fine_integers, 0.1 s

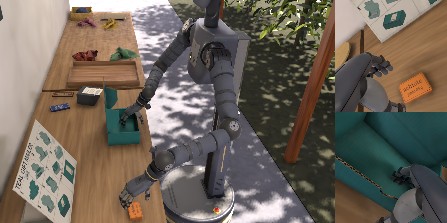R 429 -34 22, -9 -5 -99, 100 0 -9, 90, tips 15 -6 124, 21 99 125, 4 99 125, -13 99 122, -27 98 106. L 479 603 97, 0 0 -100, -100 -10 0, 72, tips 15 -3 124, 21 -90 125, 4 -90 126, -12 -91 122, -28 -93 108. Base. Camera 565 1479 1062, -18 -83 -53, -98 19 5
42939,-3396,2186,-21916,-22060,1550,8965,1525,-561,12416,2135,9868,12537,413,9940,12546,-1263,9919,12205,-2749,9810,10559,47863,60316,9670,-23260,21109,-24,7231,1483,-312,12439,2108,-9047,12507,438,-9039,12554,-1203,-9124,12158,-2792,-9271,10800,0,0,0

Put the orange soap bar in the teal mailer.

42718,-3536,1122,-21603,-21871,2031,9308,1526,-618,12486,2142,9875,12534,597,10578,12679,-1263,9855,12170,-2752,10007,10496,48059,60338,9515,-23283,21120,11,7233,1460,-304,12441,2106,-9063,12506,440,-9014,12542,-1202,-9127,12154,-2799,-9269,10817,4,-3,1
